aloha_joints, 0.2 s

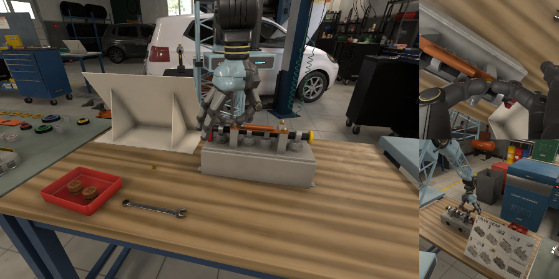R joints 10 38 -5 102 7 41 66, 713 -147 162, 0 3 -100, 10 -99 -3, 6, tips 0 -16 158, 30 95 176, 0 13 159, -30 95 176. Torso joints 578. Base. Camera 1221 -312 394, -87 16 -47, 18 98 0
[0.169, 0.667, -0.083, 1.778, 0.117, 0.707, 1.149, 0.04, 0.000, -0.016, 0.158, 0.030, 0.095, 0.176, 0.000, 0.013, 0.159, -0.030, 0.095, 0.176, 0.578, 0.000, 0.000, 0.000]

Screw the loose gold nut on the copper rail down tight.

[0.174, 0.669, -0.074, 1.776, 0.108, 0.707, 1.122, 0.05, 0.000, -0.017, 0.158, 0.030, 0.096, 0.176, 0.000, 0.014, 0.159, -0.030, 0.095, 0.176, 0.578, 0.000, 0.000, 0.000]
